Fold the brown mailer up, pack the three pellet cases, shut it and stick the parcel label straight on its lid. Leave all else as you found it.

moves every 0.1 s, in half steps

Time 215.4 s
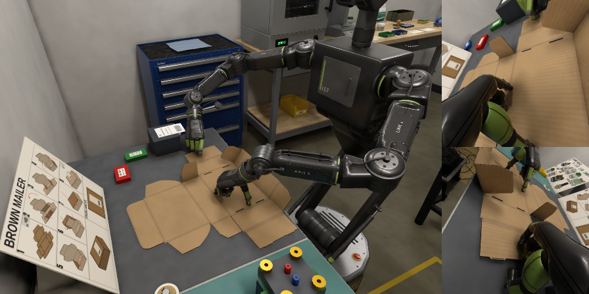C535 R472677494501599489512489401025t516519606i516574607m506543574r490540566l479539559e512612578 L504674425500600500589500454073t516513622i515394623m506457574r490460566l479461560e596620390

R507502492 Li501512503
R510502488t501500500 Li501513503
R509502486 Li501514504
R510500488
R508500490
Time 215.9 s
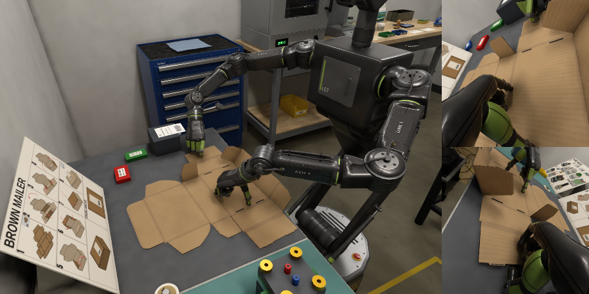C535 R473677492501599489511489401025t516519606i516574608m506543574r490540566l479539559e512613577 L504674425500600500589500454072t516514622i515396624m506457574r490460566l479461560e596620390

R507500492
Li500513503
hold
Rt501500501
Ri500501500
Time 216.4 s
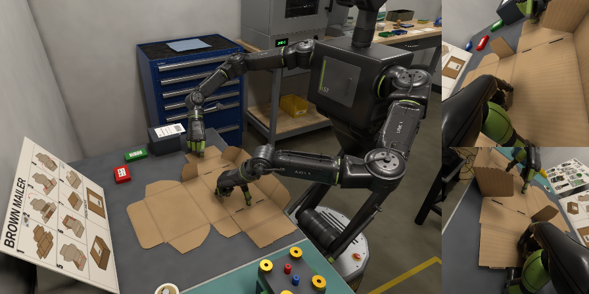C535 R474677491501599489512489401025t517519606i516574608m506543574r490540566l479539559e512613577 L504674425500600500589500454072t516514622i515397624m506457574r490460566l479461560e596620390

hold
hold
hold
R505502497
R505502495 Li501512503
R505502495
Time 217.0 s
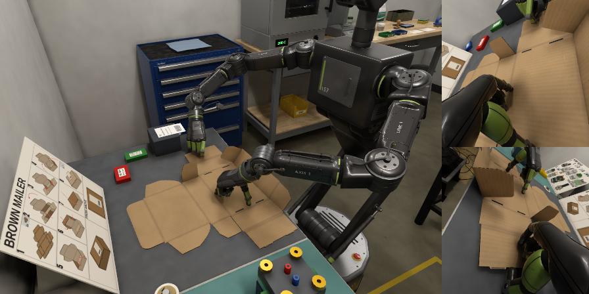C535 R474677491501599489512489401025t517519607i516575608m506543574r490540566l479539559e512613576 L504674425499600500589500454072t516514622i515397624m506457574r490460566l479461560e596620390

hold
hold
Rt501501500i500499500
hold
R505502495t501501499
R507502492
Rt502501500
Rt502501500
hold
Rt503502500
hold
hold
Ri500501500 Li502512503
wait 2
R505498497496500499500
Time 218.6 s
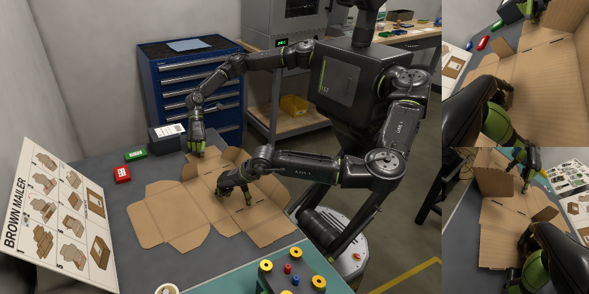C535 R474677491501599489512489401025t517519606i516575607m506543574r490540566l479539559e512613576 L504674425499600500589501454072t516514622i516397624m506457574r490460566l479461560e596620390

R506494499491500498500t503502499
R504490499487500499500
R504486497483500497500 Li501512503
R505482497479500496500t503501500
R505480497475500497500i500499500
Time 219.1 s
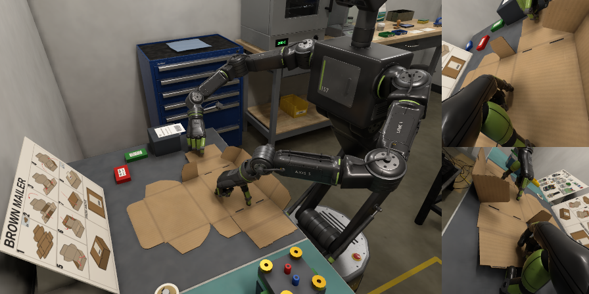C535 R474675491503597477512477403024t518520606i516575607m506543574r490540566l479539559e514615580 L504674425499600500589501454072t516514622i516397625m506457574r490460566l479461560e596620390

R505478497473500497500 Lt502495501
R507476496473500496500 Li500512503
R507474496475502497500e512510516
R505474497477502499500
R505482497485500499500
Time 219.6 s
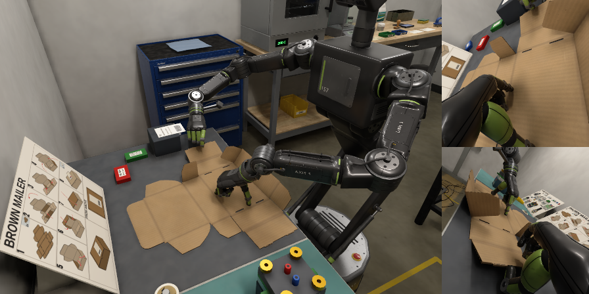C535 R475668490505589455510455411024t520520606i516574607m506543574r490540566l479539559e517619584 L504674425500600500589500454072t516514622i515397625m506457574r490460566l479461560e596620390

Rt500500501
R502498498 Li501511502
hold
Rt499500500
R502498498t499500500 Li501512503
hold
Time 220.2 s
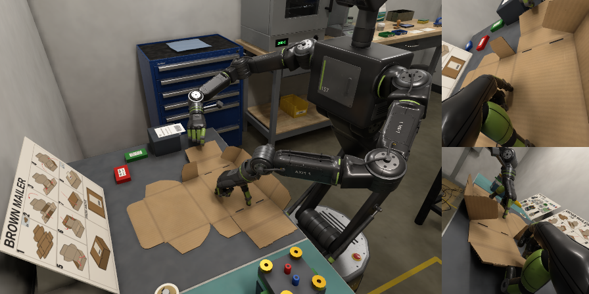C535 R475668490506588453510453413024t519520606i516574607m506543574r490540566l479539559e518620584 L504674425499600500589501454072t516514622i515397624m506457574r490460566l479461560e596620390

R503494495498500500500t499500500
R503488495494500499500
R503490495t499500500
hold
hold
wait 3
